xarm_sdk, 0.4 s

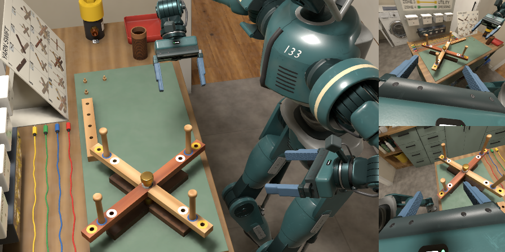R 360 -71 270, 14 78 -61, 98 -17 0, 100. L 297 346 330, 64 -66 -39, -75 -66 -11, 110. Base. Camera 770 1023 1221, -27 -68 -69, -93 37 0
right.set_servo_cartesian([360.3, -71.3, 269.9, -180.0, -52.5, 79.9])
right.set_gripper_position(776)
left.set_servo_cartesian([297.3, 345.7, 330.2, -163.6, -66.1, -63.8])
left.set_gripper_position(850)
base.move(0.0, 0.0, 0.0)

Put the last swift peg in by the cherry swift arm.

right.set_servo_cartesian([360.2, -72.6, 273.2, -179.8, -52.6, 79.9])
left.set_servo_cartesian([297.3, 345.7, 330.1, -163.5, -66.1, -63.8])
base.move(-0.2, 0.0, 0.0)
